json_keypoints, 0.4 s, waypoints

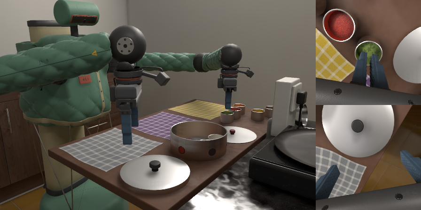R 789 -471 913, 0 0 -100, 50 -87 0, 110. L 851 89 849, 0 0 -100, 42 -91 0, 8. Base. Camera 1188 -959 1146, -53 81 -26, 84 54 -2
{"right": {"points": [789.3, -471.2, 1032.9, 756.3, -414.6, 913.2, 821.4, -527.1, 912.6]}, "left": {"points": [850.2, 89.4, 969.4, 856.4, 76.6, 849.4, 844.8, 101.6, 849.3]}, "base": [0.0, 0.0, 0.000]}

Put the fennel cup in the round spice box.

{"right": {"points": [789.3, -471.4, 1032.9, 756.7, -414.3, 913.3, 821.0, -527.3, 912.5]}, "left": {"points": [850.8, 88.3, 968.7, 857.2, 74.9, 848.8, 845.1, 101.0, 848.7]}}
